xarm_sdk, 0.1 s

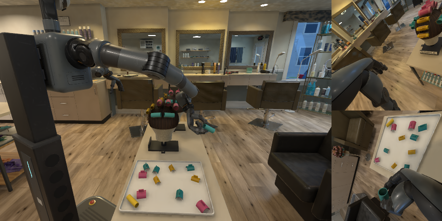R 365 -648 237, -5 -97 -22, -50 22 -84, 17, tips 14 27 123, 25 61 125, 6 60 124, -14 43 56. L 506 128 332, 0 0 -100, -100 0 0, 96, tips 17 13 122, 29 -106 123, 6 -107 125, -18 -107 121. Base. Camera -381 -857 568, 82 49 -30, 51 -86 -1
right.set_servo_cartesian([364.8, -647.9, 237.3, -104.7, -30.1, -175.6])
right.set_gripper_position(151)
right.move_thumb(14.4, 27.2, 122.7)
right.move_index(24.8, 61.2, 125.2)
right.move_middle(5.6, 60.2, 123.9)
right.move_ring(-13.5, 42.5, 56.3)
left.set_servo_cartesian([506.0, 128.1, 332.4, 180.0, 0.0, -90.0])
left.set_gripper_position(850)
left.move_thumb(16.9, 12.6, 122.0)
left.move_index(29.1, -106.0, 123.5)
left.move_middle(5.6, -106.9, 124.6)
left.move_ring(-18.0, -107.0, 121.0)
base.move(0.0, 0.0, 0.0)

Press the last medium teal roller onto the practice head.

right.set_servo_cartesian([406.3, -627.3, 259.3, -103.2, -21.7, -179.1])
right.set_gripper_position(17)
right.move_thumb(22.4, 64.4, 106.2)
right.move_index(22.8, 38.3, 115.6)
right.move_middle(5.6, 43.2, 114.8)
right.move_ring(-13.3, 42.1, 57.0)
